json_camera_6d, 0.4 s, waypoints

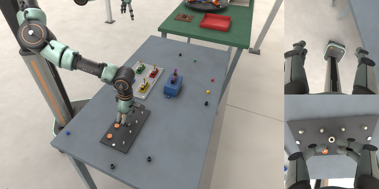R -63 112 807, 0 71 70, -44 63 -64, 24, tips 0 -21 130, 12 20 131, -12 20 131. L -107 -593 1340, 1 71 70, 51 60 -62, 126, tips 0 75 145, 12 -74 147, -12 -74 147. Base. Camera 1512, 0 -71 -70
{"right": {"position": [-0.063, 0.112, 0.807], "rotation": [0.900, 0.303, -0.313, -0.436, 0.630, -0.642], "gripper": 0.024, "thumb": [0.000, -0.021, 0.130], "index": [0.012, 0.020, 0.131], "middle": [-0.012, 0.020, 0.131]}, "left": {"position": [-0.107, -0.593, 1.340], "rotation": [0.863, -0.360, 0.355, 0.505, 0.605, -0.616], "gripper": 0.126, "thumb": [0.000, 0.075, 0.145], "index": [0.012, -0.074, 0.147], "middle": [-0.012, -0.074, 0.147]}, "base": [0.000, 0.000, 0.000]}

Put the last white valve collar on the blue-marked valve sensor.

{"right": {"position": [-0.064, 0.138, 0.833], "rotation": [0.900, 0.304, -0.313, -0.436, 0.631, -0.642], "gripper": 0.016, "thumb": [0.000, -0.017, 0.130], "index": [0.012, 0.015, 0.131], "middle": [-0.012, 0.015, 0.131]}, "left": {"position": [-0.107, -0.593, 1.340], "rotation": [0.863, -0.359, 0.355, 0.505, 0.604, -0.617], "gripper": 0.126, "thumb": [0.000, 0.075, 0.145], "index": [0.012, -0.074, 0.147], "middle": [-0.012, -0.074, 0.147]}, "base": [0.000, 0.000, 0.000]}
